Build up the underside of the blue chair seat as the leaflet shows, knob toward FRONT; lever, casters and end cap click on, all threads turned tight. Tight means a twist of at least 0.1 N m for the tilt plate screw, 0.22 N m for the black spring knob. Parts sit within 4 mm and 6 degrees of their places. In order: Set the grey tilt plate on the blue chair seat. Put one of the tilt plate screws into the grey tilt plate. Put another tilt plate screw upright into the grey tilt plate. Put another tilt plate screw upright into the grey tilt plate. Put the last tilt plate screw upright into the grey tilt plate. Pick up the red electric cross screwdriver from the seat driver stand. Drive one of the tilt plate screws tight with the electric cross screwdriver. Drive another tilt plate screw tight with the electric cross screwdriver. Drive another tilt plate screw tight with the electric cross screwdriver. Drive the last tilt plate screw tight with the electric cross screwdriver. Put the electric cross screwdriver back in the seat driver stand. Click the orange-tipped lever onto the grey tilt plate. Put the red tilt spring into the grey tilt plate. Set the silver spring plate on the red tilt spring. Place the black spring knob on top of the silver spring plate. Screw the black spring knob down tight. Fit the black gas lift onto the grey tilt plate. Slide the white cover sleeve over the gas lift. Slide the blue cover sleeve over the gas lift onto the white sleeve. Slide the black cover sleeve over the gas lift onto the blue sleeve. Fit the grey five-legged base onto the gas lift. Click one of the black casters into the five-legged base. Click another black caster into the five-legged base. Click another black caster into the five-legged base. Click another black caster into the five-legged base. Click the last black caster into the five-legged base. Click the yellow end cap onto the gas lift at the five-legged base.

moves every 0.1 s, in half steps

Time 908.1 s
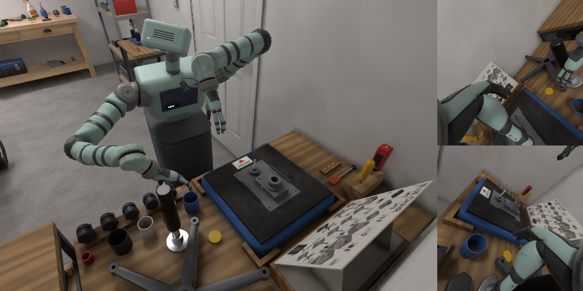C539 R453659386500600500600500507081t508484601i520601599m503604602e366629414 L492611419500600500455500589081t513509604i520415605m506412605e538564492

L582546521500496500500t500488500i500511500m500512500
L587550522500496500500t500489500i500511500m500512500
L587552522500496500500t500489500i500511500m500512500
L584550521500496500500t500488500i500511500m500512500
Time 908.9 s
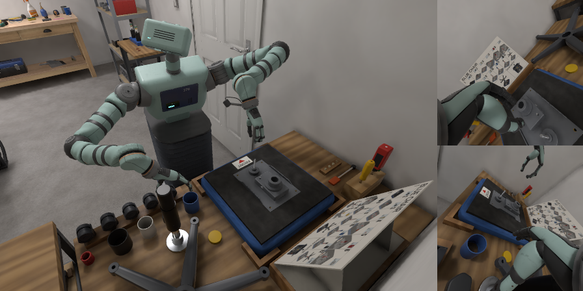C539 R453658387500600500600500507081t508484601i520601599m503604602e366629414 L529634428499600500450500587026t513481605i520443606m505442605e562581510

L584550521499496498500t500496500
L585550523499496498500t500494499i500504499m500504499
L585550523500496500500t500498500i500501500m500501500
L584550521500496500500
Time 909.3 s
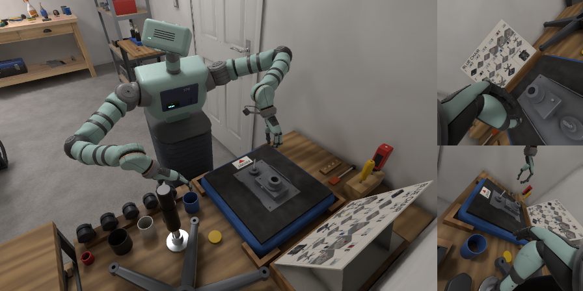C539 R453658387500600500600500507081t508484601i520601599m503604602e366629414 L548646432500600500447500585017t513475604i520446605m505446605e568589521

L584550521500494500500
L584550521e509518527
L582550521499496498500
L582548521499496498500
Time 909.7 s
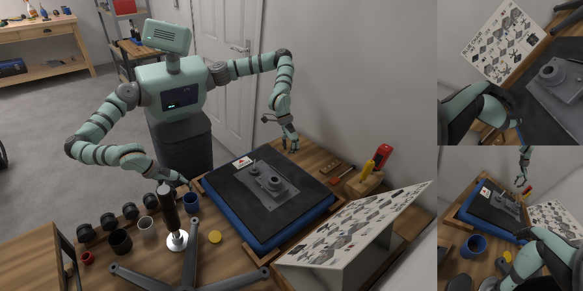C539 R453658387500600500600500507081t508484601i520601599m503604602e366629414 L570660437500600500444500583018t513476605i520446606m505446605e571594528

L582550521500496500500
L584550521498496499500
L584550521498496499500
L584548521499496498500
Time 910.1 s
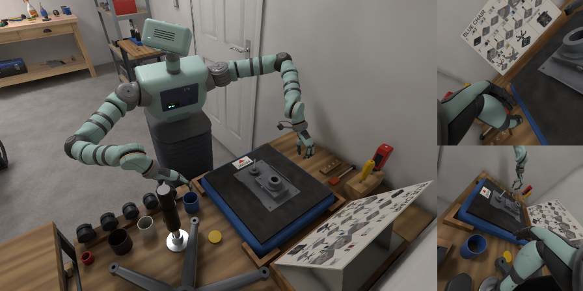C539 R453658387500600500600500507081t508484601i520601599m503604602e366629414 L586670441499600500442500582018t513476605i520446606m505446605e572599531

L582548521499496498500
L582550519500496500500
L584550519500496500500
L584548519499496498500e500536469
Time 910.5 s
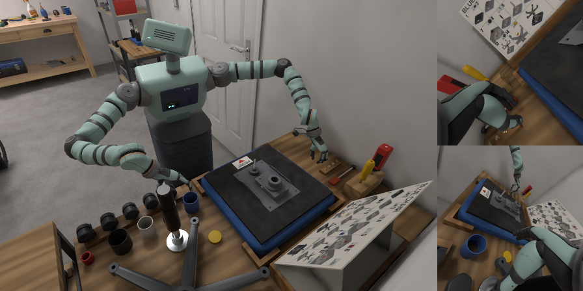C539 R453658387500600500600500507081t508484601i520601599m503604602e366629414 L605682446499600500440499580018t513476605i520446606m505446605e573606528

L580546520499494498500e499542465
L560534515
L538520510
L516508506
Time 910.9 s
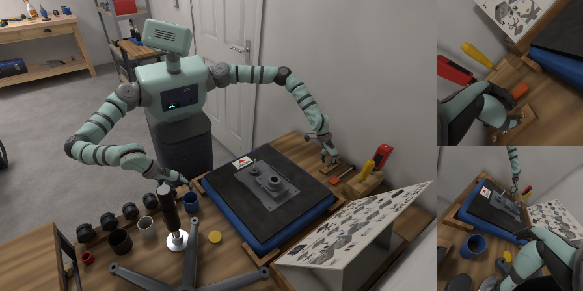C539 R453658387500600500600500507081t508484601i520601599m503604602e366629414 L622692450499600500438499578018t513476605i520446606m505446605e573614524

hold
hold
hold
L498496501
